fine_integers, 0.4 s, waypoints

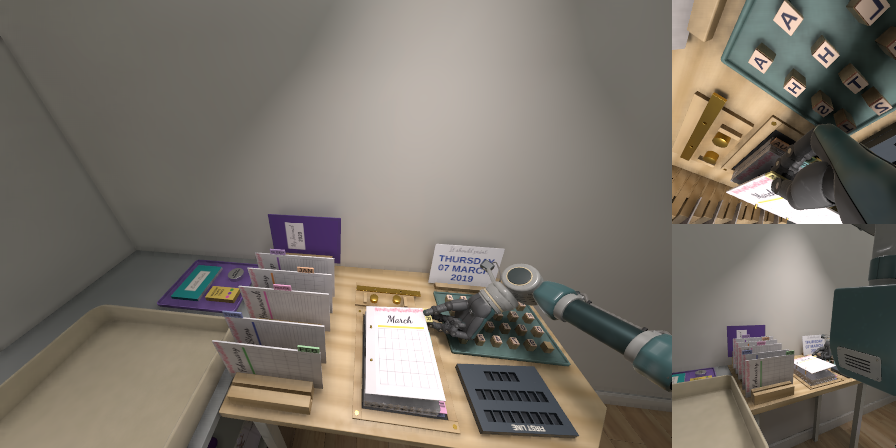R 497 -241 68, 7 99 -11, -17 -10 -98, 0, tips 15 40 125, 24 52 126, 7 53 125, -10 43 56, -22 42 51. Base. Camera 142 -5 581, 84 0 -55, 0 -100 0
49655,-24105,6769,-16724,2006,692,0,1519,4002,12482,2356,5178,12583,704,5336,12536,-1001,4297,5614,-2192,4185,5102,0,0,0

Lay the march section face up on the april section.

49701,-23932,5930,-18469,2762,414,0,2124,6398,11478,2114,4234,12207,515,4027,11845,-1012,4321,5605,-2155,4184,5096,0,-4,0
